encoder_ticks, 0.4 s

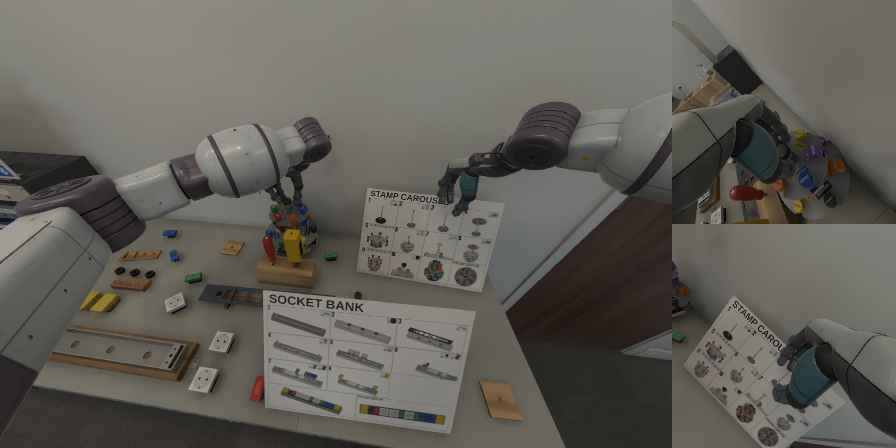R joints 142 67 -123 118 -111 55 -127, 687 -318 1088, -1 0 -100, 100 8 -1, 35, tips 21 30 153, 34 86 155, 9 86 155. L joints 101 29 -80 88 48 -114 120, 814 160 1014, 2 -1 -100, -34 -94 1, 34, tips 21 -31 154, 33 -85 155, 9 -85 154. Torso joints 486. Base. Head 0 42. Camera 196 -1 1457, 74 0 -67, 0 -100 0
3664,2814,649,3390,784,2678,606,35,21,30,153,34,86,155,9,86,155,3195,2382,1138,3050,2595,750,3414,34,21,-31,154,33,-85,155,9,-85,154,486,0,0,2048,2048,2527

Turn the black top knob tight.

3664,2815,649,3390,784,2677,606,35,22,30,153,34,86,155,9,86,155,3197,2379,1136,3048,2595,746,3412,30,21,-35,154,33,-81,155,9,-82,154,486,0,0,2048,2047,2526
